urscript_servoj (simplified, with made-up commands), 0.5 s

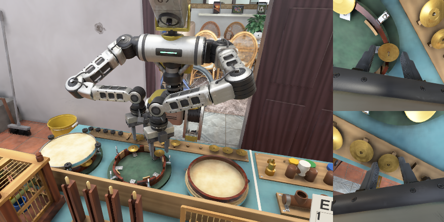R joints 53 38 -89 130 -126 92 -129, 256 -100 827, 0 0 -100, 65 -76 0, 43. L joints 86 17 -112 104 -100 69 130, 359 24 841, 0 0 -100, -65 76 0, 54. Torso joints 432. Base. Camera 998 214 1398, -85 -21 -48, -25 97 0
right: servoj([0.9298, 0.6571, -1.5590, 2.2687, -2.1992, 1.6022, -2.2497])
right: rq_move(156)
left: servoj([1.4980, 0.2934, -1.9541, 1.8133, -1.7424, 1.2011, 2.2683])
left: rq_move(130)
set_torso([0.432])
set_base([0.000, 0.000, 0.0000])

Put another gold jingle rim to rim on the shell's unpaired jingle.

right: servoj([0.9465, 0.6567, -1.5453, 2.2917, -2.1768, 1.6238, -2.2360])
right: rq_move(179)
left: servoj([1.5653, 0.3575, -1.9148, 1.9107, -1.6931, 1.2501, 2.2767])
set_base([0.000, 0.000, -0.0002])
